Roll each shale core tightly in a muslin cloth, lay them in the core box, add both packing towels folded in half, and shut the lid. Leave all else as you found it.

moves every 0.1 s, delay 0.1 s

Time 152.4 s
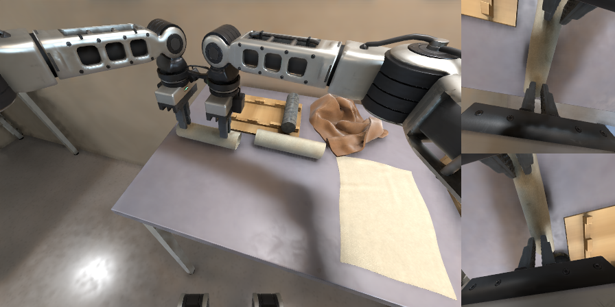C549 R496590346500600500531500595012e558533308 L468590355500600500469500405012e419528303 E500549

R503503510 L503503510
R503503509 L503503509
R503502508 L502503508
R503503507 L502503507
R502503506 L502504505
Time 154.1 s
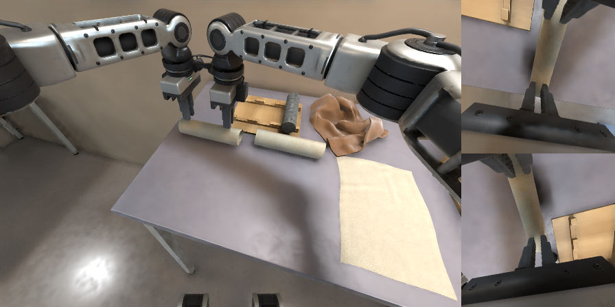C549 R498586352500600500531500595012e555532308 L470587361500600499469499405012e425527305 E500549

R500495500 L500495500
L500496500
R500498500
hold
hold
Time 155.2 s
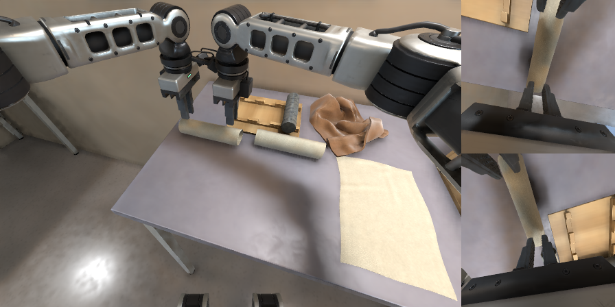C549 R502583352500600502539498592020e560530307 L470584357500600499472499404023e421526303 E500549

R521493503503514500504 L502497478500495500506
R521493503503515500500 L502496477500495500500
R520494503503515499504 L503497477500495500505e487495494
R520495504503515499500 L504498477500495500500e490494495
R519496504503514500503e515494497 L505499478500495500500e492497496
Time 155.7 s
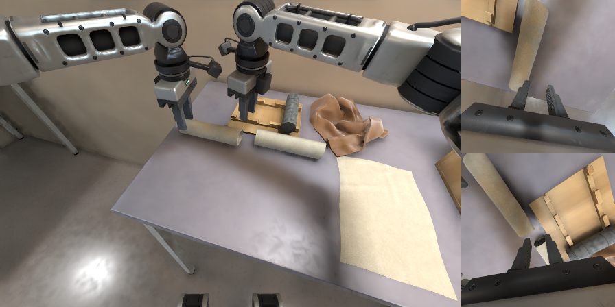C549 R512580354502600507560493580028e569529306 L471583346500600500479500402034e415525301 E500549

R518497504504514501500 L506500478499494500500e494498497
R517498504505514502503 L507500478499494500500e495496497
R518499504505514502500 L509500478500494500500e496499498
R518498504505514502503 L510500478500494500500e498499499
R518498504505514502500 L511501477499494500500
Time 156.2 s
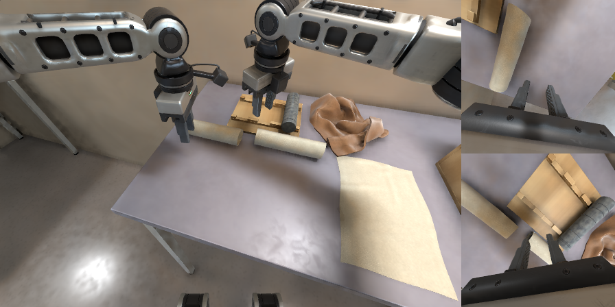C549 R523579356503599515581489558037e580527303 L475582333500600501491501400034e411523299 E500549

R518499504506514502503 L513501478499495500500
R518499504506514502500 L515501477500495500500
R518499504505514502503 L515501477500494499500
R517499505505514503500 L516501477500494499500
R516499505505514503503 L516502477500494500500
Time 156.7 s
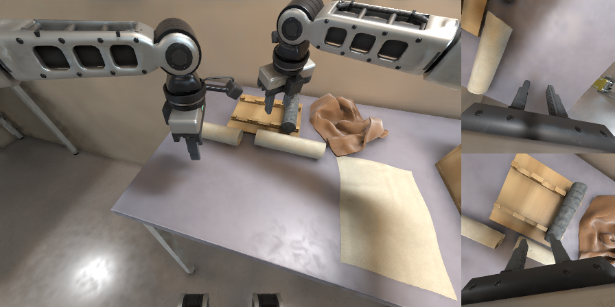C549 R533578358504597525594488533043e588528300 L482583321500600500502500400034e414522300 E500549

R516499505505514502500 L517502478500494500500
R515499505505513502503 L517501478499495500500
R513499506505514502500 L518501478499495500500e514496505
R512499507505514502503 L518502478500494500500e516495505
R511500508506514502500 L517502479500494500500
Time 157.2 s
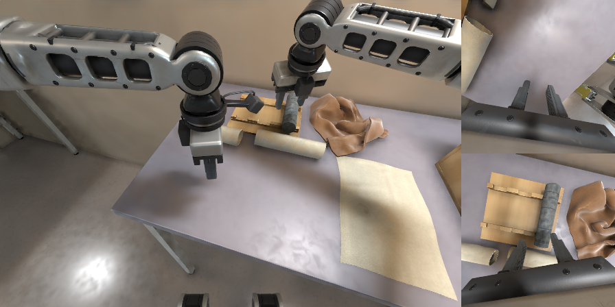C549 R540577361506595532599490509049e592528298 L491583310500600500512500401034e419522302 E500549

R509500508506514502500 L517501480500494500500
R507501509506513502500 L517501480500494500500
R506503510506513503504e500500500 L516501481500494500500
R505511511506512503500 L515502483499494500500
R503518511506510503500 L513502485499495500500
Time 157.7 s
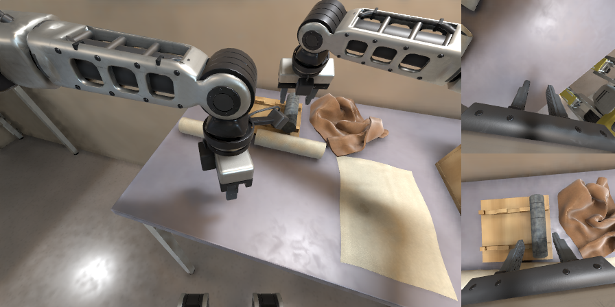C549 R545578366512591540598496480056e593529297 L501584298500600500524500403034e430521305 E500549

R502520508505507502500 L510501489500496500500
R502514505503504501500 L506500493500497499500
R501507503502502501500 L503500497
L501501499500499500500
hold
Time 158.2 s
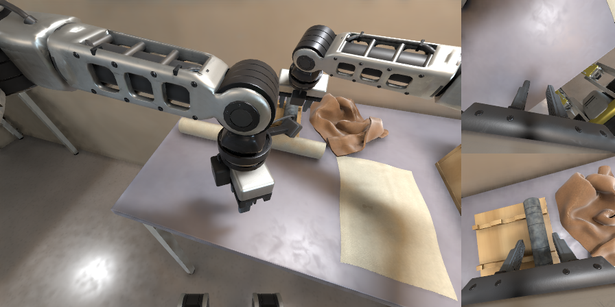C549 R546585370513588545596500471056e593533298 L505585294500600500530500405034e434521306 E500549

L500500500
R500500500
R500503502
R501507504
R501511505
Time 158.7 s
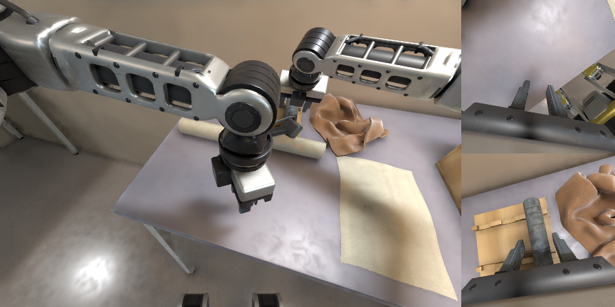C549 R546586370513588545596500471056e593533298 L505585293500600500530500405034e434521306 E500549

R502513506
R502514507500500499500
R502514507
R502511506
R502509504
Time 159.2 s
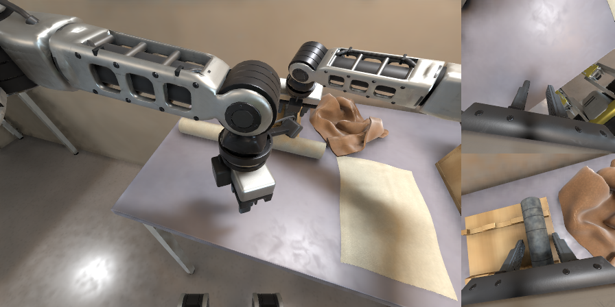C549 R547594374514588545596500471056e590537299 L505585293500600500530500405034e434521306 E500549

R501505503
R500502501
hold
hold
R500499500500500500487
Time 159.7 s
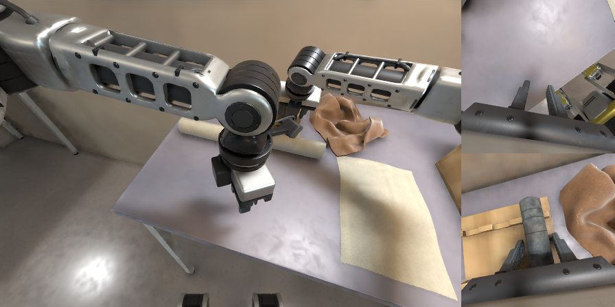C549 R547595375514588545596500471056e590538299 L505585294500600500530500405034e434521306 E500549

hold
hold
hold
R500500500500500500487
hold
hold
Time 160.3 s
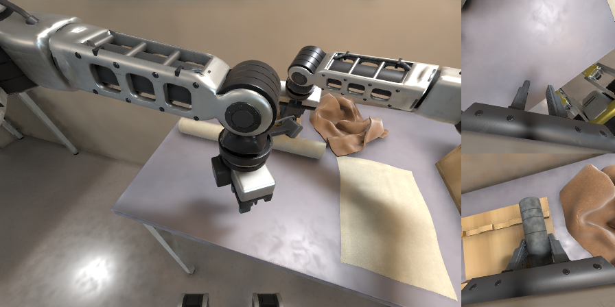C549 R547595375514588545596500471041e590538299 L505585293500600500530500405034e434521306 E500549

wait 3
R500497500
R500492500
R500485499e502490500
R499478499
R498470497500497500500
R497465494500494500500
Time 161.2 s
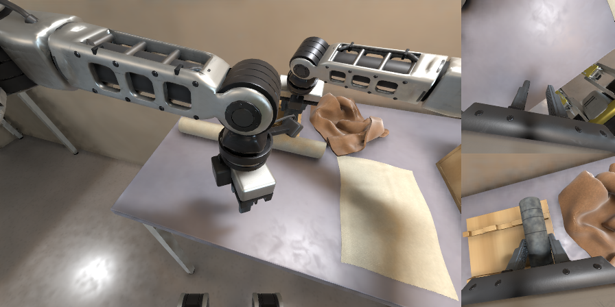C549 R547588374514588545596500471041e591533298 L505584293500600500530500405034e434521306 E500549

R495463489501490500500
R494466484500487500500
R493476484500485500500
R494489486500484500500e512494492
R494497487500484500500e513497491
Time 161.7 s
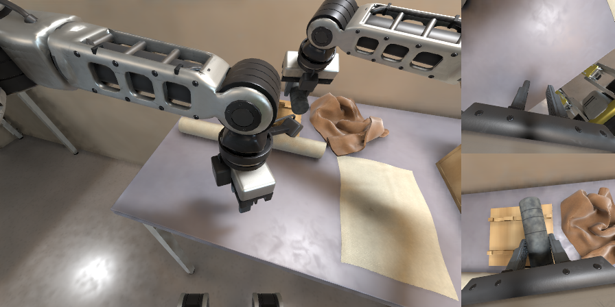C549 R544573368505588547600500490041e596528295 L505584293500600500530500405034e434521306 E500549

R494497488500485500500
R494497488500485500500
R494497489500485500500
R494497489500485500500
R494497489500484500500
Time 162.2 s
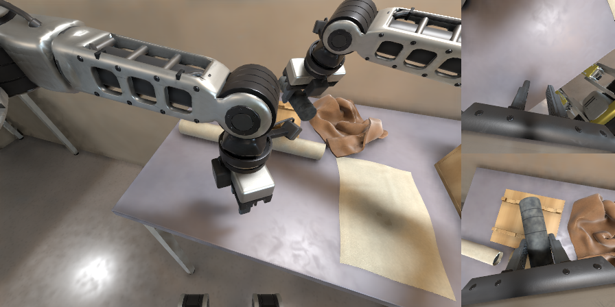C549 R541573361490588546597500522041e603529290 L505586293500600500530500405034e434521306 E500549

R495498489500484500500
R495498490501485500500
R494498490500485500500
R494498489500485500500
R494498489500485500500
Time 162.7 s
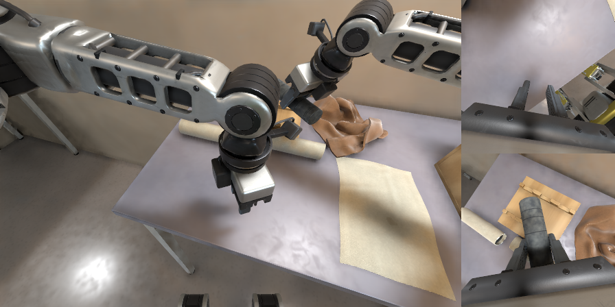C549 R538573356478588541588499547041e606530288 L505585293500600500530500405034e434521306 E500549

R495498489500485500500
R495497490500485501500
R494498489500484501500e505499496
R494499488500484500500
R495499488500485499500
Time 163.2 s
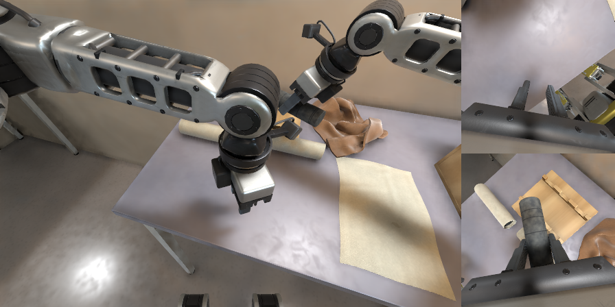C549 R535573350466588533571500571041e608531286 L505585293500600500530500405034e434521306 E500549

R495498488500485500500
R494499487500485500500
R494501487500485500500
R494501487501484500500
R494501487500484501500
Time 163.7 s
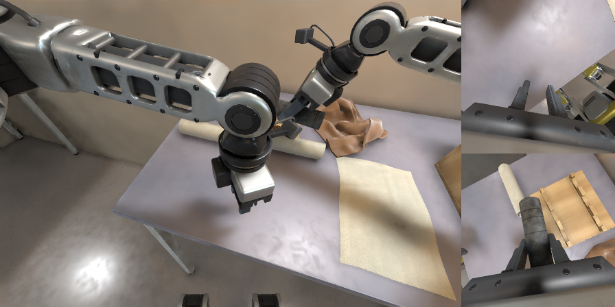C549 R532573343458589521545500590041e609533285 L505585293500600500530500405034e434521306 E500549

R494502487500485500500
R494504488500485500500
R494504487500485500500
R494504487500485500500
R494505487500485500500e497501503
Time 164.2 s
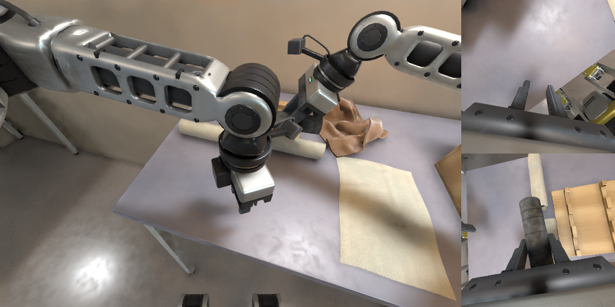C549 R528576336454588508517500599041e608535285 L505585293500600500530500405034e434521306 E500549

R494505487500484500500e497502503
R494505487500484501500e498503502
R494506486500485501500
R494506487500485500500
R495505488500486500500
